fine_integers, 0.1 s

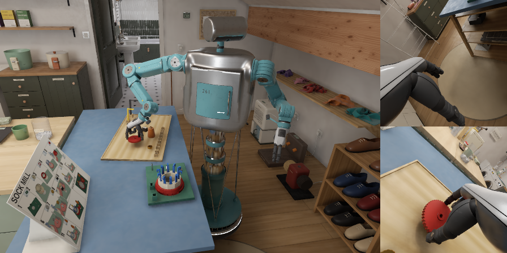R 271 -431 55, 0 0 -100, 30 -96 0, 51, tips 15 2 125, 15 91 127, 7 45 63. L 192 365 90, -14 -3 -99, -99 -5 14, 96, tips 15 12 123, 21 -106 124, 4 -106 125. Base. Camera 1375 311 794, -84 -30 -45, -34 94 1
27118,-43145,5492,-31058,-4693,62,5066,1532,207,12545,1481,9087,12664,651,4459,6267,19154,36502,8968,21840,-20805,-1219,9600,1513,1195,12310,2121,-10565,12425,410,-10619,12530,0,0,0

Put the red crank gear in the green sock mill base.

29084,-40196,7457,-30745,-6421,64,3606,1431,1810,12545,1559,7676,12709,652,4461,6257,19156,36518,8957,21839,-20804,-1217,9600,1512,1195,12310,2121,-10564,12425,410,-10618,12530,1,3,-1
